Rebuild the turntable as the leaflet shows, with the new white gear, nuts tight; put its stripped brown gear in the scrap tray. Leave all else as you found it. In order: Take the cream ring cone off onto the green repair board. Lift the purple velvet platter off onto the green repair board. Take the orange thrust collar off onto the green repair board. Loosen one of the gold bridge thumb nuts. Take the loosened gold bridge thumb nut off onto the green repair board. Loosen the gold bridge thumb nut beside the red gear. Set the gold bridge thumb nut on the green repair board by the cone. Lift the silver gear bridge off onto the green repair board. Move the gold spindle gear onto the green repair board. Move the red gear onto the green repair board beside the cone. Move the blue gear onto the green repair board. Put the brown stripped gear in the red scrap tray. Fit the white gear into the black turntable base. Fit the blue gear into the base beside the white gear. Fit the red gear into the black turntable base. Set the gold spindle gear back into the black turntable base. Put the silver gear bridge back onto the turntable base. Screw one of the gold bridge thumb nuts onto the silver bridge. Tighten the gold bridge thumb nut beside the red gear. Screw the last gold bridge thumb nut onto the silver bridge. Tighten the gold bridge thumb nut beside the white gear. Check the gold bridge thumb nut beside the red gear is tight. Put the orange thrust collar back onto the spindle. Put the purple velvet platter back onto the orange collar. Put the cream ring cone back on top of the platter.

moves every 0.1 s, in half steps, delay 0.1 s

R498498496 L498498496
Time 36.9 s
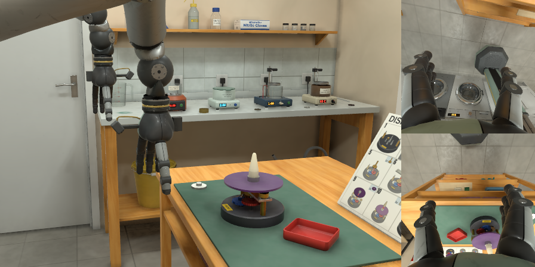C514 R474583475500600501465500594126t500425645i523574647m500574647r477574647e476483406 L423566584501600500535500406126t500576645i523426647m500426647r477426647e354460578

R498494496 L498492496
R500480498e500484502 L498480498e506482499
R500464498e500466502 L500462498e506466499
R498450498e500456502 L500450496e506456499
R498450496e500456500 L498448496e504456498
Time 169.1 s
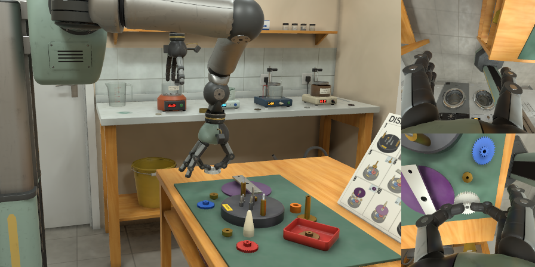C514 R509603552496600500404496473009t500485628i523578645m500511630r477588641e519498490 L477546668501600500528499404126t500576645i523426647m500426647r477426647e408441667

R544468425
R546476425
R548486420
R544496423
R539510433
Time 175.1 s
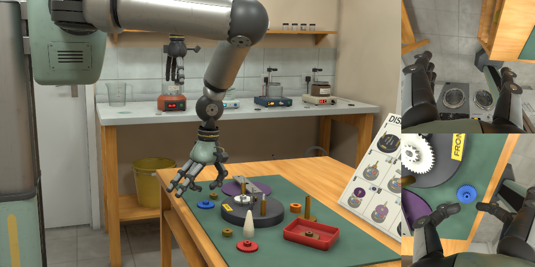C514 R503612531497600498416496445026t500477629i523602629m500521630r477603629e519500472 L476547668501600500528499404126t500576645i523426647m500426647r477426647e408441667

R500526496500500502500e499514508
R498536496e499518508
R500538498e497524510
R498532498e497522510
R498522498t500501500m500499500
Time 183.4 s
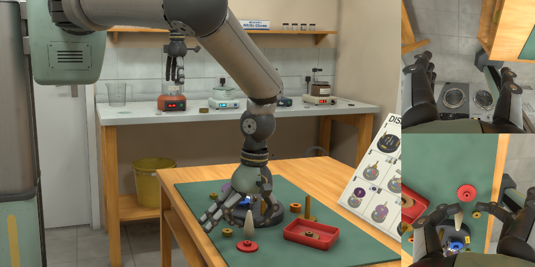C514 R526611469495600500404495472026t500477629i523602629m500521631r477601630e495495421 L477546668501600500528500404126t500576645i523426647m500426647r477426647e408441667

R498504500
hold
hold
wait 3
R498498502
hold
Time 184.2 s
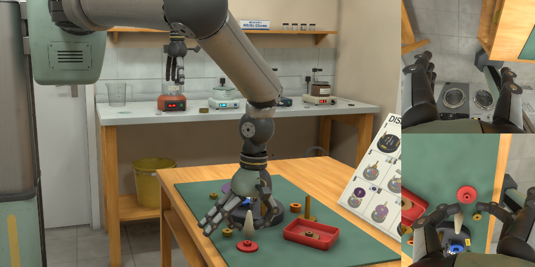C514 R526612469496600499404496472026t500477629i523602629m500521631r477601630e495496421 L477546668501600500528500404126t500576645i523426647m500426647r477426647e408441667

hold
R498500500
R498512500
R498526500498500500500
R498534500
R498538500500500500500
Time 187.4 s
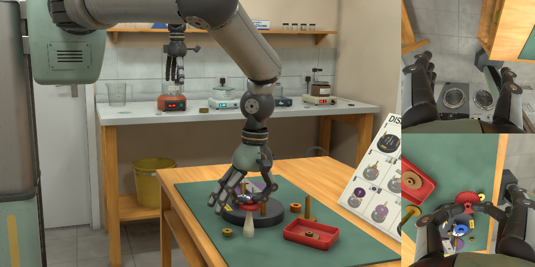C514 R528600482496600499404496474009t500485628i523579644m500512630r477582643e499492426 L476546668501600500528500404126t500576645i523426647m500426647r477426647e408441667

R514480595500498500500t500506498i500498501m500490495r500497501
R512496589r500497501e549498579
R509508580t500505497r500497501
R506518558
R504526536
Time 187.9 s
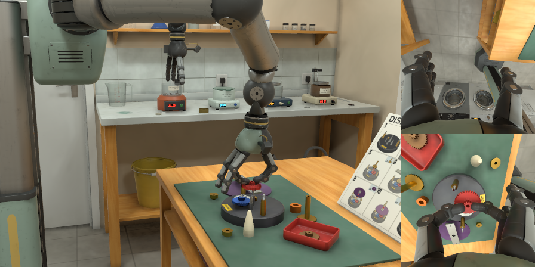C514 R531598506495600499404495473009t500485628i523577645m500512631r477577645e511491445 L477547668501600500528500404126t500576645i523426647m500426647r477426647e408441667

R502526514
R498518502
R498510498
hold
hold
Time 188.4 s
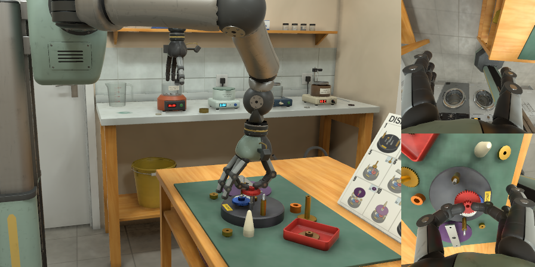C514 R532603510495600499404495473009t500485628i523577645m500512631r477577645e514495450 L477546668501600500528500404126t500576645i523426647m500426647r477426647e408441667

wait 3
R498498496
hold
R500498496
hold
hold
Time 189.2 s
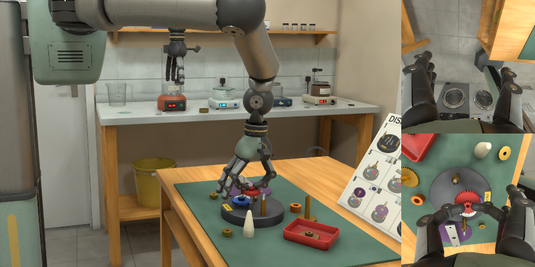C514 R532603509495600499404495473009t500485628i523577645m500512631r477577645e514495450 L477546668501600500528499404126t500576645i523426647m500426647r477426647e408441667

hold
R498504498
R500510498
R500512498
R498510500
R496508498
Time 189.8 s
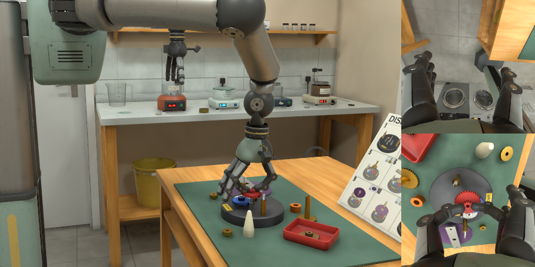C514 R532605509495600499404495473009t500485628i523577645m500512631r477577645e514496450 L477546668501600500528500404126t500576645i523426647m500426647r477426647e408441667

R498504496
R500504496
R498508498
hold
hold
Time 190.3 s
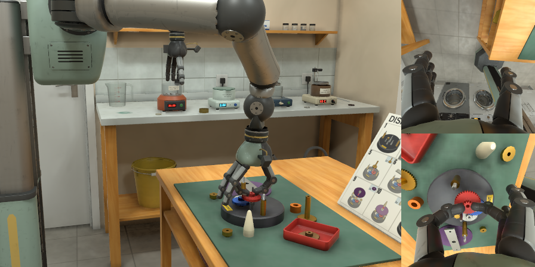C514 R532607509495600499404495473009t500485628i523577645m500512631r477577645e514497451 L477546668501600500528500404126t500576645i523426647m500426647r477426647e408441667

hold
R498506500
R498512500
R498514498
R498510498t500504498i500501500m500493496
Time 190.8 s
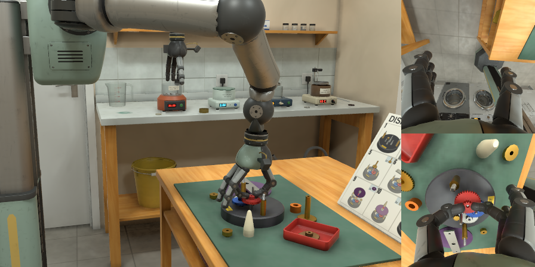C514 R532610509495600499404495473009t500485628i523577645m500512631r477577645e514498451 L477546668501600500528499404126t500576645i523426647m500426647r477426647e408441667

Rt500501500i500501500m500497499
R500498498t500499500i500499500m500500501
Ri500499500m500501500
Rt500499500
Rt500499500m500501499
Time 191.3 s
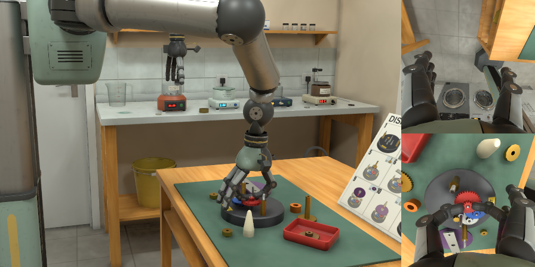C514 R532610509495600499404495473012t500484628i523577645m500514631r477577645e514499451 L476546668501600500528499404126t500576645i523426647m500426647r477426647e408441667

Rt500496500m500503499
Rt500492500i500509496m500508499r500508496
Rt500492501i500517491m500507500r500514493
Rt500495500i500516491m500504500r500514492
R498498498t500499500i500513491m500500501r500513491
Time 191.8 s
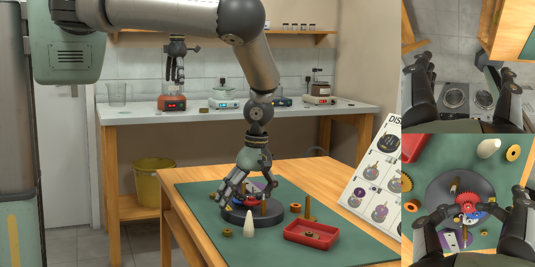C514 R532610509495600499404495473026t500477628i523588640m500521630r477587641e514499451 L477546668501600500528500404126t500576645i523426647m500426647r477426647e408441667

R498484498i500511492m500499500r500512491
R500464498t500501501i500508493r500510492
R508452499500496500500t500501501r500507495
R522448498500488500500
R548452497500476500500t500501500i500504496e508462517
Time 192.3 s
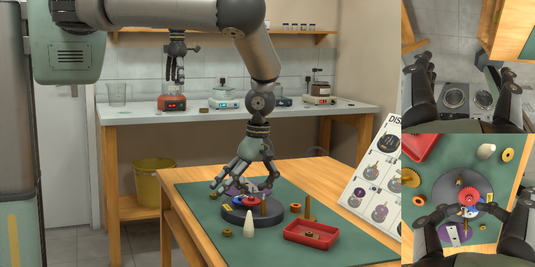C514 R534603509496600499404495471025t500477629i523599633m500520631r477602629e514496450 L477546668501600500528500404126t500576645i523426647m500426647r477426647e408441667

R578456498500464500500i500504496e514464533
R596470496500454502500e517476546
R604484495500450502500
R598502495500454500500
R584516497500460498500
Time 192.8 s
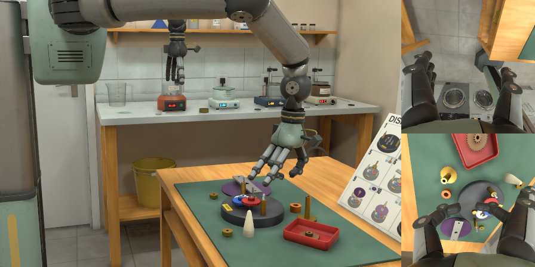C514 R557595509495600497422495437025t500478629i523598633m500520631r477602629e517488459 L477546668501600500528500404126t500576645i523426647m500426647r477426647e408441667

R556528498500470498500i500504496
R532536497500482498500
R514534497500492498500i500506494
R504524498
R500512498
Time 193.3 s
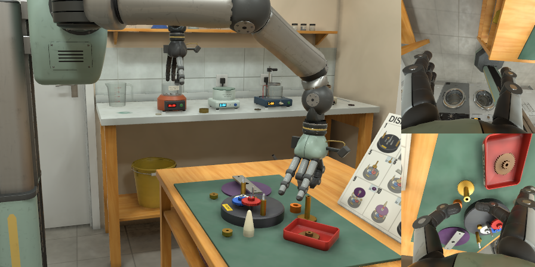C514 R569603508496600496436495423025t500478629i523598633m500520631r477602629e519493472 L477547668501600500528499404126t500576645i523426647m500426647r477426647e407441667

Ri500504496
R496500498
hold
hold
R498512498
